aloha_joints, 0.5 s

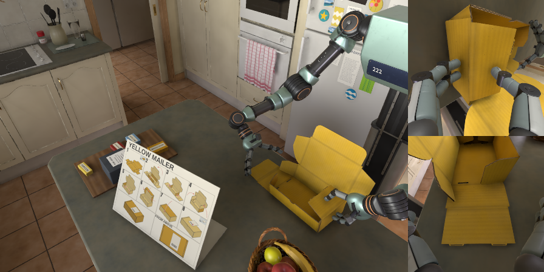R joints 27 18 49 69 -95 -18, 522 -210 43, -5 83 -56, 100 5 -1, 126, tips 0 -102 126, 12 101 130, -12 102 129. L joints 16 4 84 46 -96 98, 511 110 78, 3 -66 -75, 2 -75 66, 51, tips 0 35 145, 12 -34 147, -12 -34 147. Torso joints 878. Base. Camera 1219 407 942, -41 -66 -63, -83 56 -4
[0.277, 0.074, 1.470, 0.805, -1.680, 1.704, 0.41, 0.000, 0.035, 0.145, 0.012, -0.034, 0.147, -0.012, -0.034, 0.147, 0.475, 0.306, 0.858, 1.211, -1.662, -0.316, 1.00, 0.000, -0.102, 0.126, 0.012, 0.101, 0.130, -0.012, 0.102, 0.129, 0.878, 0.000, 0.000, 0.000]

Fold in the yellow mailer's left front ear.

[0.277, 0.074, 1.466, 0.802, -1.679, 1.701, 0.39, 0.000, 0.032, 0.145, 0.012, -0.034, 0.147, -0.012, -0.034, 0.147, 0.458, 0.264, 0.873, 1.223, -1.643, -0.308, 1.00, 0.000, -0.103, 0.125, 0.012, 0.102, 0.128, -0.012, 0.102, 0.129, 0.878, 0.000, 0.000, 0.000]
